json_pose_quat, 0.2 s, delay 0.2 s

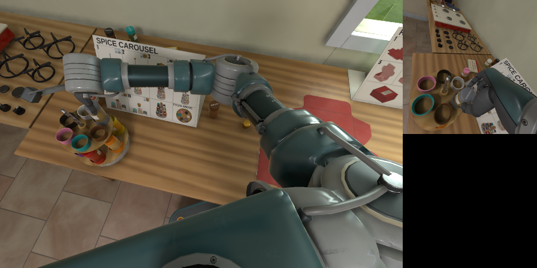R 517 217 246, -7 20 -98, 95 32 0, 29, tips 14 16 124, 14 76 125, 7 45 64, -10 42 56, -22 42 51. Base. Head -17 66. Camera 111 -19 733, 39 -12 -91, -30 -95 0
{"arm": {"position": [0.517, 0.217, 0.246], "rotation": [0.086, -0.580, -0.807, -0.061], "gripper": 0.029, "thumb": [0.014, 0.016, 0.124], "index": [0.014, 0.076, 0.125], "middle": [0.007, 0.045, 0.064], "ring": [-0.010, 0.042, 0.056], "little": [-0.022, 0.042, 0.051]}, "base": [0.000, 0.000, 0.000], "head": [-0.302, 1.149]}

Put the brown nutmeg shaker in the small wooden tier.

{"arm": {"position": [0.517, 0.211, 0.268], "rotation": [0.082, -0.584, -0.805, -0.063], "gripper": 0.036, "thumb": [0.015, 0.011, 0.124], "index": [0.015, 0.083, 0.125], "middle": [0.007, 0.044, 0.073], "ring": [-0.010, 0.041, 0.062], "little": [-0.021, 0.040, 0.057]}, "head": [-0.299, 1.149]}
